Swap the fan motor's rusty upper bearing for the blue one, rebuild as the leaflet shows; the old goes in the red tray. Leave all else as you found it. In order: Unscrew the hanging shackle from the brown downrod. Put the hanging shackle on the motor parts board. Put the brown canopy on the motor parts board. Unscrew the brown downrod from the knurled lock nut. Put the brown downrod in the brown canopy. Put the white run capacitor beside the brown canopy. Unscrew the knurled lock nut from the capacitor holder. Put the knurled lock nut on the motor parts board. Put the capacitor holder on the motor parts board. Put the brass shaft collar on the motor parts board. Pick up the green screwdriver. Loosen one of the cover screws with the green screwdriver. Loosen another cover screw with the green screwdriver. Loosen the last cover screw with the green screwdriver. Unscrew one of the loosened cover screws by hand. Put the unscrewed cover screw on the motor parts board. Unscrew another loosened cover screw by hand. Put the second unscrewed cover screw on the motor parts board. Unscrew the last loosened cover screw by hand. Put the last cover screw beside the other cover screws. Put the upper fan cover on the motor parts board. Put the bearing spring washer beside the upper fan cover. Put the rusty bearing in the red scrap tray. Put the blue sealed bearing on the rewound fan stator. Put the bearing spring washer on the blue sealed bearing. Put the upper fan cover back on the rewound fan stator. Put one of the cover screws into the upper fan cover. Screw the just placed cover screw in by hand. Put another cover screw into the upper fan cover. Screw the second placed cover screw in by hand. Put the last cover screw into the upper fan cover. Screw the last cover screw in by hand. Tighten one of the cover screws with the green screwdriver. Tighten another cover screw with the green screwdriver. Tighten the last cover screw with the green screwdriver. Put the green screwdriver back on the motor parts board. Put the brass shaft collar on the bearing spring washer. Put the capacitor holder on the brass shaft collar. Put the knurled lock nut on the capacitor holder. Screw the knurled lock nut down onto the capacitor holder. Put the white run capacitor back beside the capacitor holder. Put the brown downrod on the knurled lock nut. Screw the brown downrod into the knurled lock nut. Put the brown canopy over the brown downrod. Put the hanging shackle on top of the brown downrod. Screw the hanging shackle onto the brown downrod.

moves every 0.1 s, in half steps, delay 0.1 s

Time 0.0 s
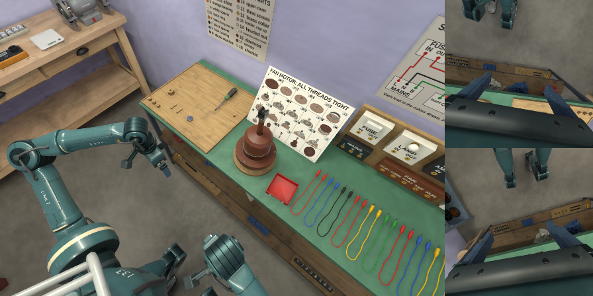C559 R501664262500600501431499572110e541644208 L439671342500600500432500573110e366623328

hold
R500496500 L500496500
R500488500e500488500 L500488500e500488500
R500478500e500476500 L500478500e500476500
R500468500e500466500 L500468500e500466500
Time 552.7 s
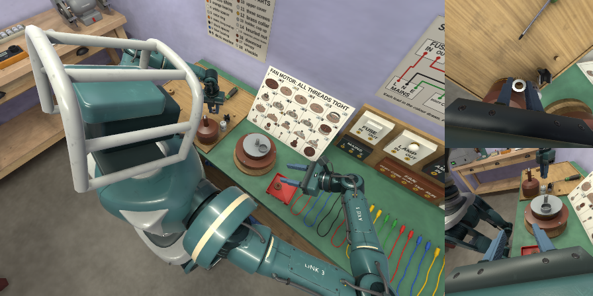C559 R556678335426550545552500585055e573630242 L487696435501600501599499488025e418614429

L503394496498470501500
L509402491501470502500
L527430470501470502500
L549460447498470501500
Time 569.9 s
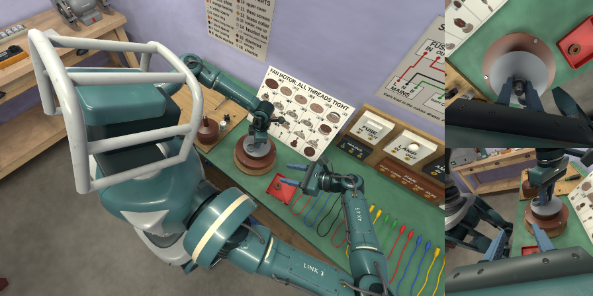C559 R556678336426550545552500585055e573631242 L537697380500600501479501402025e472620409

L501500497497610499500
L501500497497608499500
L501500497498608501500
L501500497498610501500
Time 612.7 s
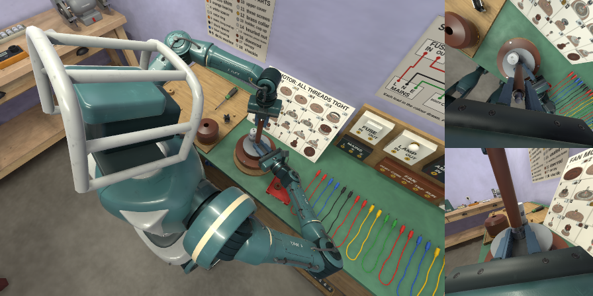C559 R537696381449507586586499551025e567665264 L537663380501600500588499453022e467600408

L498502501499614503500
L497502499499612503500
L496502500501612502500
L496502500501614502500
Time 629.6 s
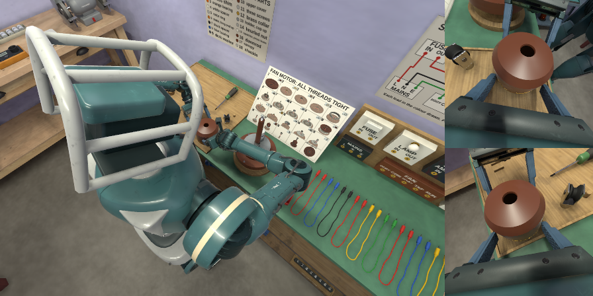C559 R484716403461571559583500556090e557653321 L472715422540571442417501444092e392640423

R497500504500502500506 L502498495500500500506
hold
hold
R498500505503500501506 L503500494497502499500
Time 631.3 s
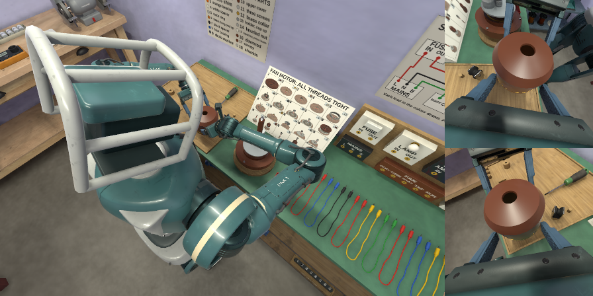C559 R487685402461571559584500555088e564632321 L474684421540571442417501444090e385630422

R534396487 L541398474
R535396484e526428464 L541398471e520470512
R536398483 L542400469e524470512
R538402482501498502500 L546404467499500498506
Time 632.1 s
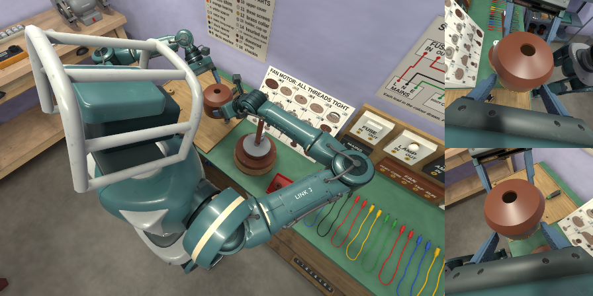C559 R506648392459571557581500559087e575612299 L491648411542572444420500440090e397620427

R575454467501486502500 L576452446498488496500
R577456466501486502500 L577454445498486496500e559472509
R577460466501486502500 L579458444498486496500e560468507
R578472463501488502500 L581470443498488496500
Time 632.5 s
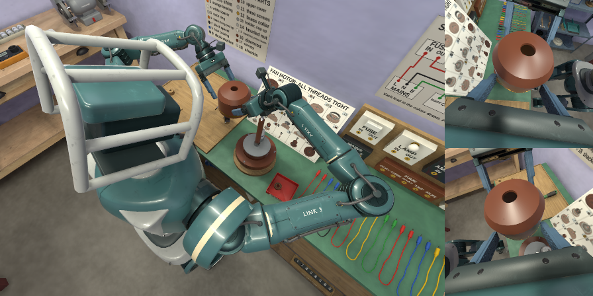C559 R523639384452571552574500568087e579614286 L507639401548572449427500432090e408614429

R578486463501490502500 L584484444498490496500
R576500464501490502500 L582498445498490496500
R568514466501492502500 L576512451499492498500
R543542479501496502500 L551540464499496498500
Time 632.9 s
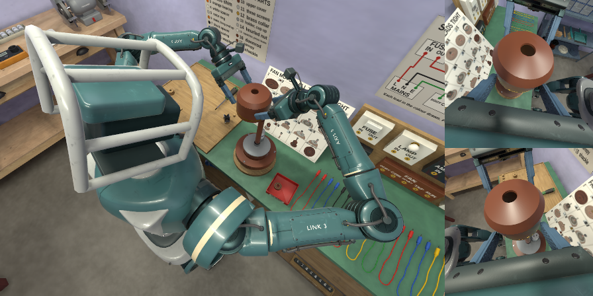C559 R541637375448571548567500574087e580618276 L523637391552571453433500426090e423611429

R519566492501498502500 L529564478498498496500
R501582502 L512580489e508530502
R495582503e499528494 L507580492
R493568504e499522498 L504566491
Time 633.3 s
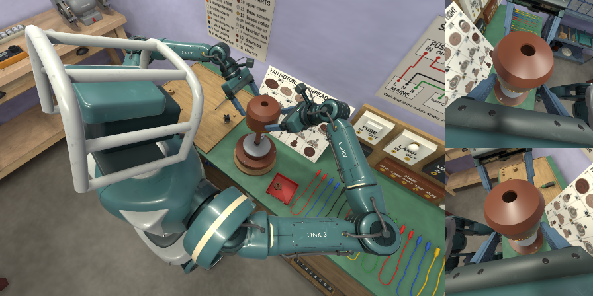C559 R546653373447571547566500575087e580625273 L528653388553571453434500425090e425616429

R493544504e499514503 L505544493
R491524505 L503524494
hold
R493500504
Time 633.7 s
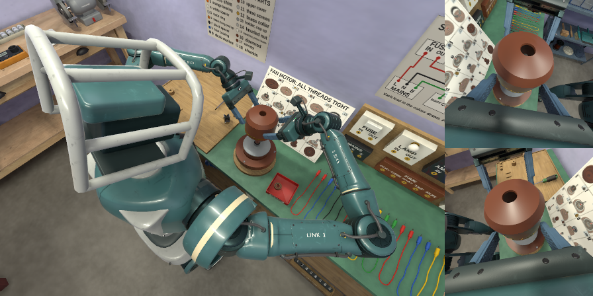C559 R546659373447571547566500575087e580627272 L528659388553571454434500425090e425619429

hold
hold
R493504504 L505504493
R495510503 L507510492
R495518503 L506518490
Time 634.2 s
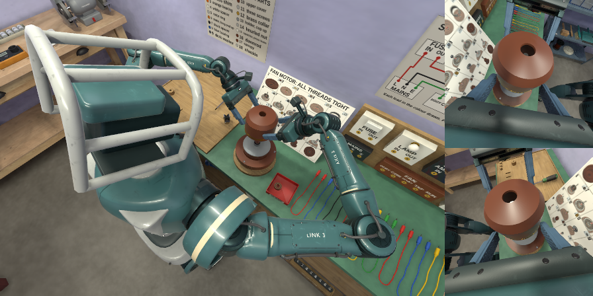C559 R546660372447571547566500575087e580627272 L528660388553571454434500425090e425619429

R494524501 L506524490
R492528502 L504526491
R493530504 L505528493
R494534506 L505532493
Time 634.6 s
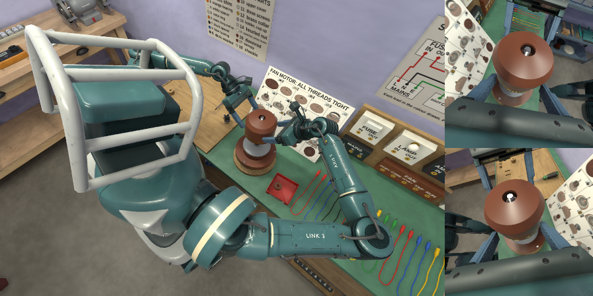C559 R546665372447571547566500575087e580630271 L528665388553571454434500425090e426622429

R494540506 L505538493
R493550504 L505548493
R493558504 L505558493
R493564504 L505564493
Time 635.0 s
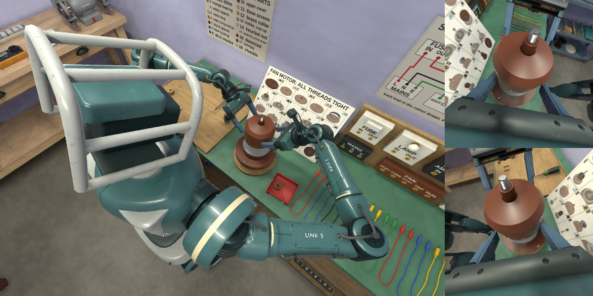C559 R546676372447571547566500575087e579634271 L528676388553571454434500425090e426627429

R493562504 L505562493
R493552504 L503552494
R494542506 L503540494
R494526506 L503524494
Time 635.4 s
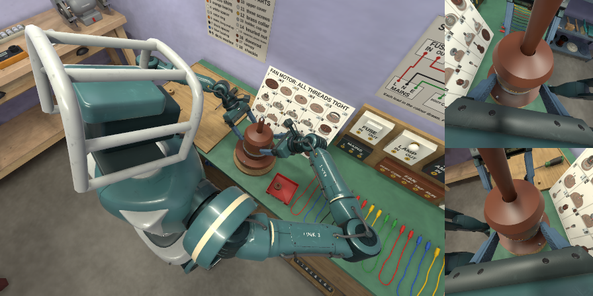C559 R546687372447571547566500575087e579639272 L528687388553571454434500424090e427633429

R493514504 L505512493
L505504493
hold
hold
R494502506500500500523 L505502493500500500520
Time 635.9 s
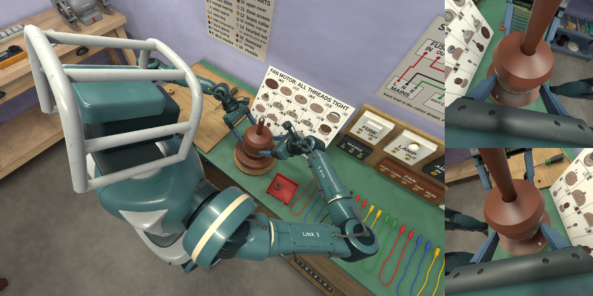C559 R546688372447571547566499575087e578639272 L528688388553571454434500425090e427633428

hold
hold
hold
hold
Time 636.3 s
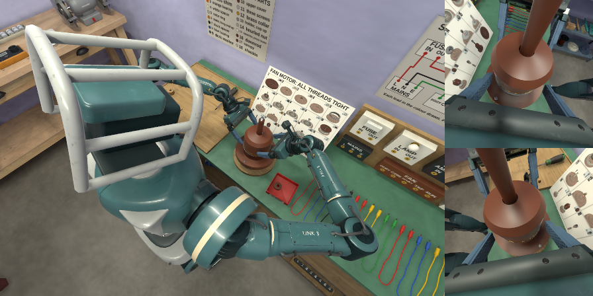C559 R545689373447571547566499575110e578639273 L529689387553571454434500425110e428633428

hold
R506494494 L494494506
R515480485 L486482512
R525462478502500504460 L475466522
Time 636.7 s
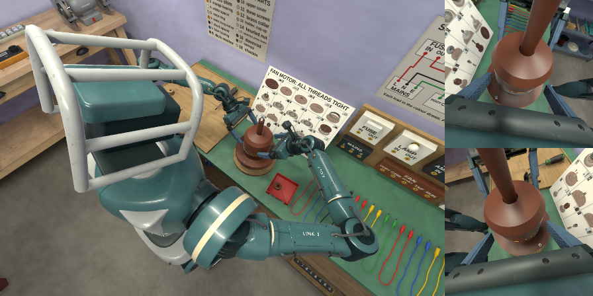C559 R547687371447571547566500575110e579639271 L527687388553571454434500425110e426633429

R531448472506502506460e502476461 L466454529
R523448479512504510460 L469460530502496499460e457472505
R503460494518504517460 L481480524504488503460
R491470505524506524460 L490502524504476507460
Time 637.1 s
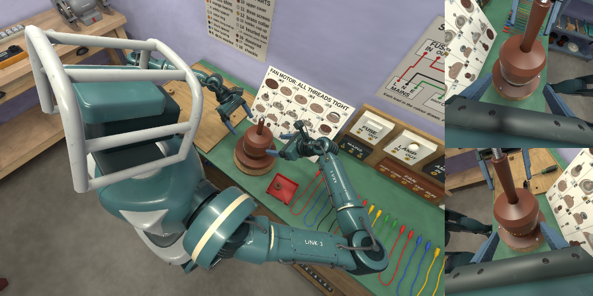C559 R551677368443562554568499573076e578636263 L521679394555572457438501422096e418627430

R487476509527508526464 L493518533507458512460
R483474511527508526500 L489522540508444516465
R483474511527508526500 L488522541508440519500
R486474512527508526500 L487526543506438520500
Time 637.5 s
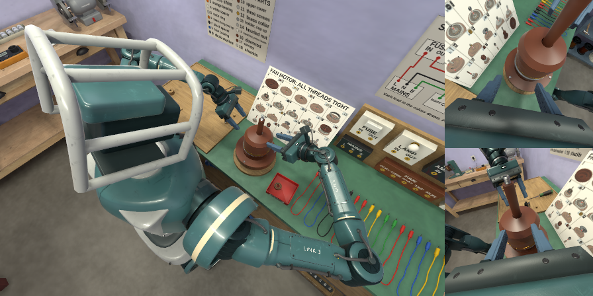C559 R547671370437538568573498569041e576642258 L519684402558580483470501405060e417621430

R485474510527508526500 L487526543503438519500
R485474510527508526500 L486524541501438520500
R485474510527508524500 L483526541500436521500
R489478508523506522500 L482526539497436520500e533500498
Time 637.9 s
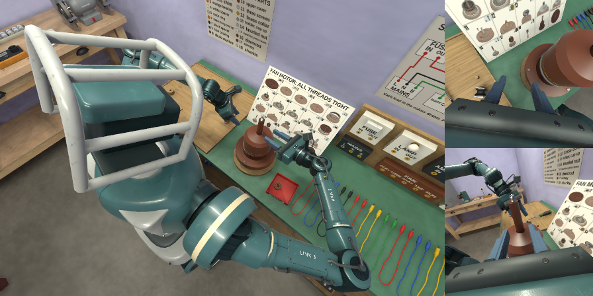C559 R545666372437512576577499564040e573650255 L516689411548587509516501401052e421621430

R491484505516504517500 L482524539494438519500e529500498
R496490502510502510500 L481522537491438518500e530502497
L478524535489438517500e526504498
L479524534488438516500
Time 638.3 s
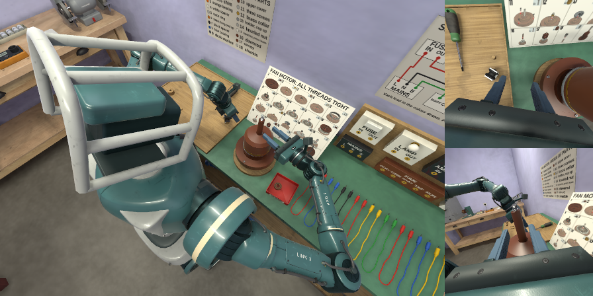C559 R544663372438500578578500562040e571654255 L511695420526594521564500423052e427621429

L481526533488438516500
L483524532485438515500
L482522530483438511500
L481522528484440508500
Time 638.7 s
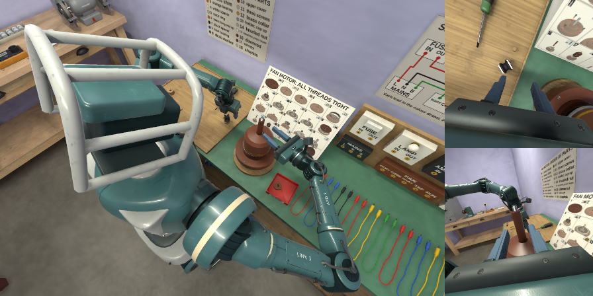C559 R543663372437500578578500563040e571655255 L507700427508598517592500460052e431624429

L484522529483440507500
L485522528481440503500
L485524528480440501500e500512500
L487520523483448502500e497512499
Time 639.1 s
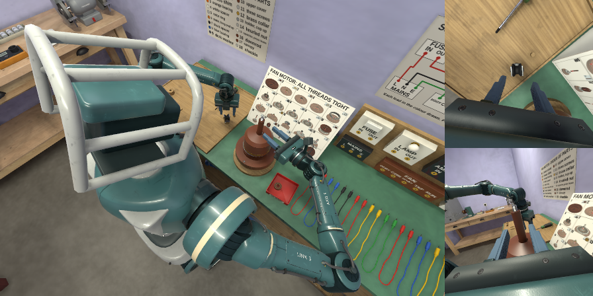C559 R543663372437500578578500563040e571655255 L504705432501600506600500498052e432628428

L493512517488462499500e500510500
L496508509493478499500
hold
L498500501500498500500
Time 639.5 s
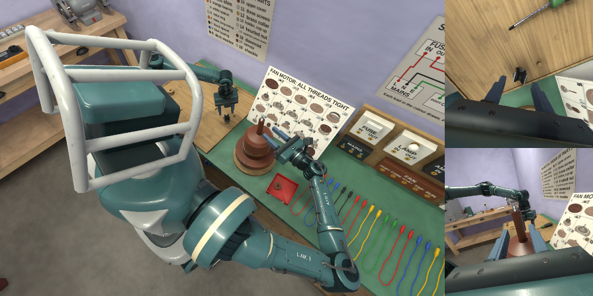C559 R543663372437500578578500563040e571655255 L503706434500600500598500517052e431629428

hold
hold
hold
L503508501500502500500
L504518500
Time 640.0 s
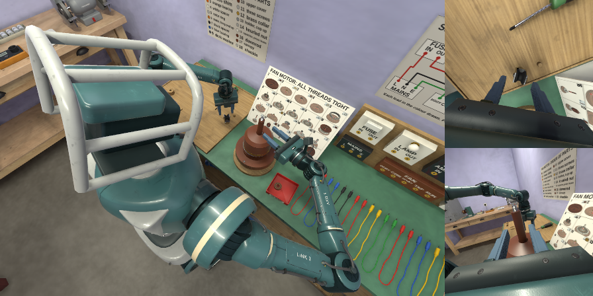C559 R543663372437500578578500563040e571655255 L503708434500600500599500517052e431629428

L504536498500502500500
L502550499500502500500
L500556500
L500552500
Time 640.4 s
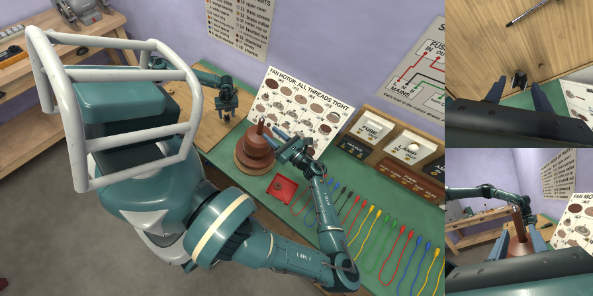C559 R543663372437500578578500563040e571655255 L503717434500600500599500516052e434634427

L500536500
L500518500
L500508500
hold
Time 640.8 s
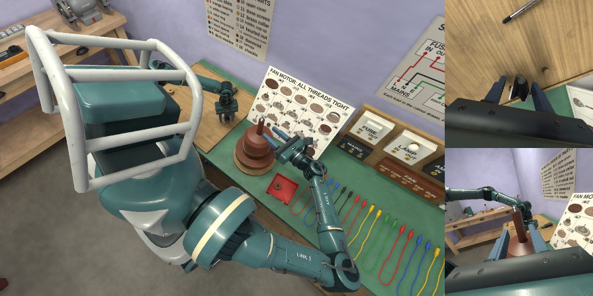C559 R543663372437500578578500563040e571655255 L503722434500600500599500516052e435637427

hold
L500498500500500500472
hold
hold
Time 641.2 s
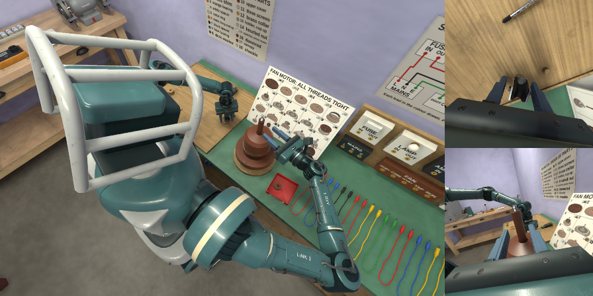C559 R543663372437500578578500563040e571655255 L503722434500600500599500516036e435637427

hold
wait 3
L501496502
L501492502
L500480500
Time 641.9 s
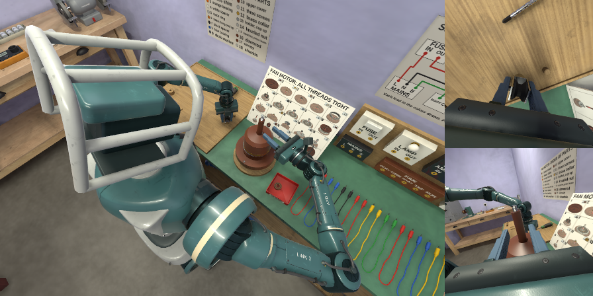C559 R543663372437500578578500563040e571655255 L504721434500600500599500516035e435637427

L499474498
L500474500
L500480500
L500488500
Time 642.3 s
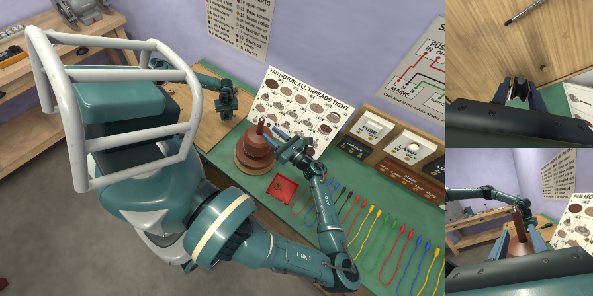C559 R543663372437500578578500563040e571655255 L503716434500600500599500516035e434634427

hold
hold
hold
R489500513 L503482496500498500500
R477500528 L505462493500496500500
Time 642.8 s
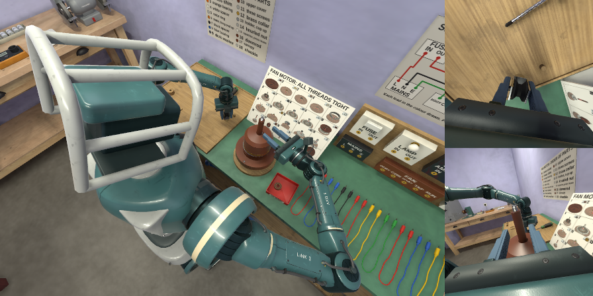C559 R543663373437500578578500563040e571655256 L503715434500600500599500516035e433634428

R467500540 L510434485500490500500
R465500546 L510414481500486500500
R473498535 L514402479500484500500
R485500519500502500469 L514402479498484501500
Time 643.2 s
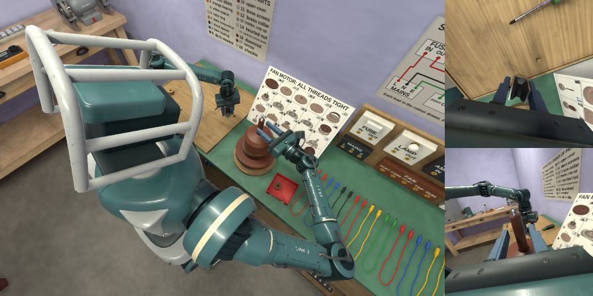C559 R536663381437500578578500563040e571658264 L505700431500600500597500524035e432626428

R493500508 L515400476498484501500e506452499
L515398476500484500500e510448497
L513400477500486500500e509450495
L513402477500486500500
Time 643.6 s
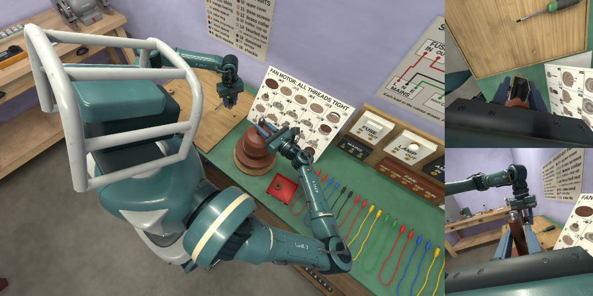C559 R535663383438500578578500562022e571658265 L508678426500600500594500535035e434616428

L514402479500484500500
L514400479500484500500
L514402479499484503500
L515406474498484501500
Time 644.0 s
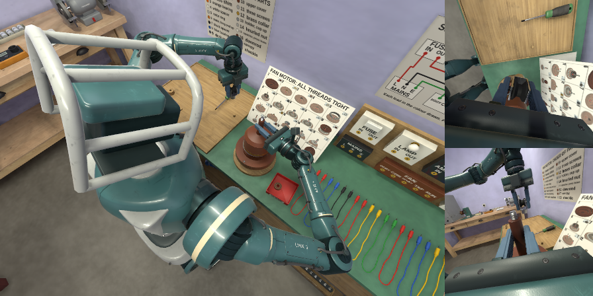C559 R535663383438500578578500562022e571658265 L511654420500600500588500547035e437606426

L524426460500484500500
L534450445500486500500
L547476430500486500500
L552492418500484500500
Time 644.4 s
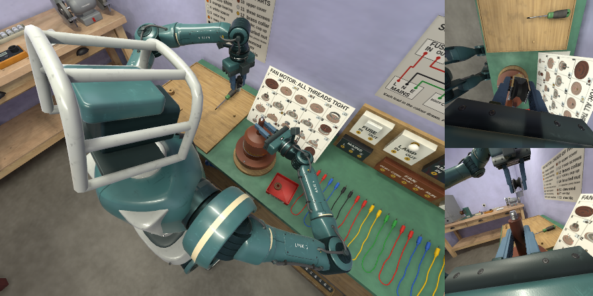C559 R535663383438500578578500562022e571658265 L517643411500600500583500555035e445599421

L553500413500484500500
L555500412500484500500
L553500413500484500500
L549500417499486498500
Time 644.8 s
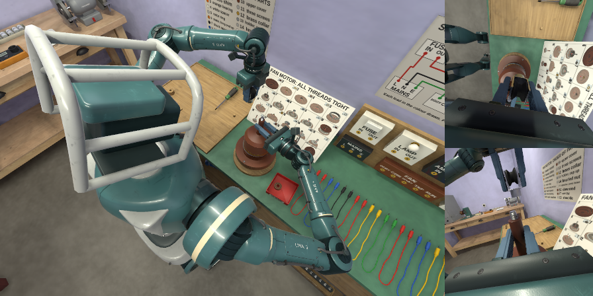C559 R535663383438500578578500562022e571658265 L530643390499600500575501566035e460597413

L539500436499490498500
L526500459500492500500
L514500479
hold
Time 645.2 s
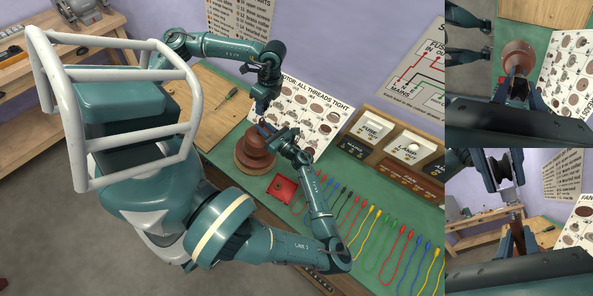C559 R535663383438499578578500562022e571658265 L536643380499600500571501571035e467597407

hold
hold
hold
L500502500
